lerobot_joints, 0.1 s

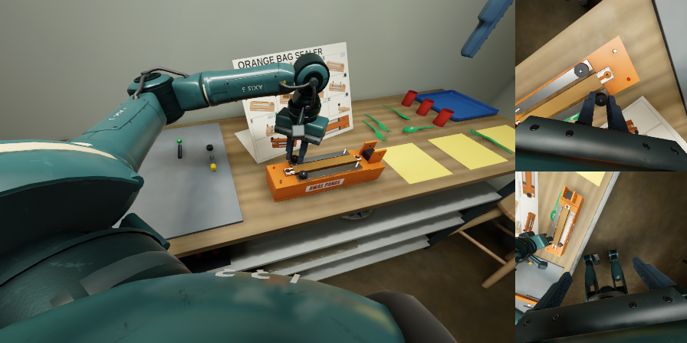R joints 149 14 -119 76 -34 98 -129, 411 -65 384, 0 0 -100, 0 -100 0, 110. L joints 83 42 -78 99 -94 98 -118, 474 185 89, 0 0 -100, -9 100 0, 21. Torso joints 325. Base. Head 34 46. Camera 96 46 434, 57 39 -72, 57 -82 0
{"right_j1.pos": 148.7, "right_j2.pos": 14.1, "right_j3.pos": -118.6, "right_j4.pos": 76.2, "right_j5.pos": -34.1, "right_j6.pos": 97.7, "right_j7.pos": -129.1, "right_grip.pos": 100, "left_j1.pos": 82.9, "left_j2.pos": 41.7, "left_j3.pos": -77.5, "left_j4.pos": 99.0, "left_j5.pos": -94.2, "left_j6.pos": 98.4, "left_j7.pos": -118.2, "left_grip.pos": 19, "t1.pos": 325.2, "forward.pos": 0.0, "left.pos": 0.0, "turn_left.pos": 0.0, "pan.pos": 34.4, "tilt.pos": 45.8}

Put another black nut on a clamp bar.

{"right_j1.pos": 148.7, "right_j2.pos": 14.1, "right_j3.pos": -118.6, "right_j4.pos": 76.2, "right_j5.pos": -34.1, "right_j6.pos": 97.7, "right_j7.pos": -129.1, "right_grip.pos": 100, "left_j1.pos": 83.1, "left_j2.pos": 41.8, "left_j3.pos": -77.8, "left_j4.pos": 99.0, "left_j5.pos": -94.0, "left_j6.pos": 98.1, "left_j7.pos": -144.2, "left_grip.pos": 14, "t1.pos": 325.2, "forward.pos": 0.1, "left.pos": -0.1, "turn_left.pos": 0.0, "pan.pos": 34.4, "tilt.pos": 45.8}
